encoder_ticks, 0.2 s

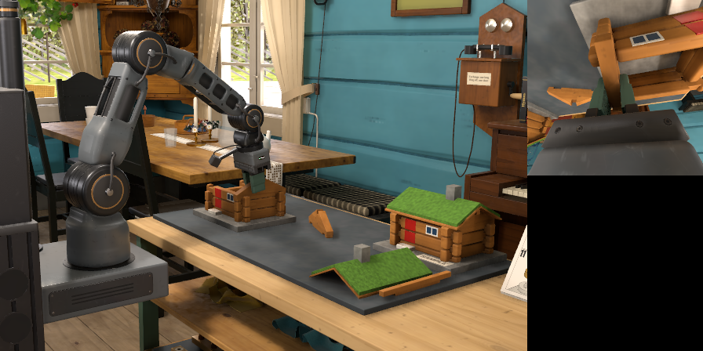R joints -4 15 109 2 45 3, 508 34 117, 18 3 -98, 0 100 3, 18. Torso joints 447. Base. Camera -503 -1430 487, 57 80 -19, 82 -58 0
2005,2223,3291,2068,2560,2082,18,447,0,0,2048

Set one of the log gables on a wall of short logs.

2005,2225,3294,2070,2554,2080,34,447,0,0,2048
